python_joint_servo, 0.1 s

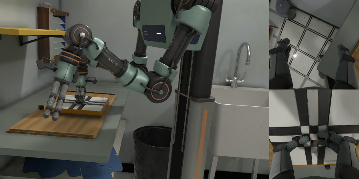R joints -6 11 114 12 -108 -64, 378 -281 42, 0 0 -100, 36 93 0, 21, tips 0 -21 130, 12 17 131, -12 17 131. L joints 16 -7 110 -17 -104 83, 546 243 175, 36 16 -92, 3 -99 -16, 126, tips 0 75 145, 12 -74 147, -12 -74 147. Torso joints 797. Base. Camera 562 973 410, -35 -91 -22, -94 34 6
right.servo_j([-0.104, 0.194, 1.988, 0.201, -1.878, -1.116])
right.gripper.move(0.021)
right.move_thumb(0.000, -0.021, 0.130)
right.move_index(0.012, 0.017, 0.131)
right.move_middle(-0.012, 0.017, 0.131)
left.servo_j([0.284, -0.128, 1.921, -0.295, -1.819, 1.455])
left.gripper.move(0.126)
left.move_thumb(0.000, 0.075, 0.145)
left.move_index(0.012, -0.074, 0.147)
left.move_middle(-0.012, -0.074, 0.147)
torso.move(0.797)
base.move(0.000, 0.000, 0.000)

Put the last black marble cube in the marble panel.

right.gripper.move(0.025)
right.move_thumb(0.000, -0.022, 0.130)
right.move_index(0.012, 0.020, 0.131)
right.move_middle(-0.012, 0.020, 0.131)
